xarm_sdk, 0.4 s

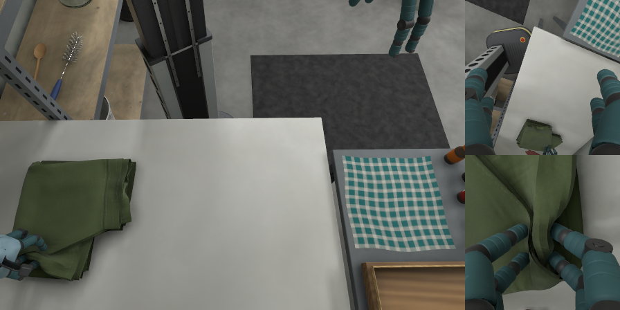R 281 -577 52, -10 11 -99, 66 -74 -15, 18, tips 19 -22 131, 19 13 133, -19 13 133, -19 -22 132. L 344 260 396, -2 -10 -100, 99 -15 0, 112, tips 18 66 131, 19 -67 131, -19 -66 131, -19 66 131. Base. Camera 587 -198 790, -35 20 -91, 51 86 0
right.set_servo_cartesian([280.7, -576.6, 52.1, -171.4, -0.2, 41.8])
right.set_gripper_position(139)
right.move_thumb(18.5, -21.8, 131.2)
right.move_index(18.6, 12.7, 132.5)
right.move_middle(-18.6, 12.8, 132.6)
right.move_ring(-18.6, -22.4, 131.6)
left.set_servo_cartesian([344.0, 259.6, 395.6, -179.8, 5.7, 81.5])
left.set_gripper_position(850)
left.move_thumb(18.2, 66.1, 131.4)
left.move_index(18.6, -66.6, 131.4)
left.move_middle(-18.6, -66.4, 131.0)
left.move_ring(-18.6, 66.3, 131.4)
base.move(0.0, 0.0, 0.0)

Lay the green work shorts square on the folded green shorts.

right.set_servo_cartesian([279.2, -575.7, 50.2, -171.5, -0.2, 41.8])
right.set_gripper_position(0)
right.move_thumb(18.5, -8.1, 126.4)
right.move_index(18.6, -9.9, 121.5)
right.move_middle(-18.6, -9.0, 121.7)
right.move_ring(-18.6, -0.4, 123.9)
left.set_servo_cartesian([343.9, 259.4, 395.7, -179.8, 5.8, 81.5])
left.move_thumb(18.1, 66.1, 131.4)
left.move_middle(-18.6, -65.7, 130.7)
left.move_ring(-18.6, 66.2, 131.5)
base.move(0.0, 0.1, 0.0)
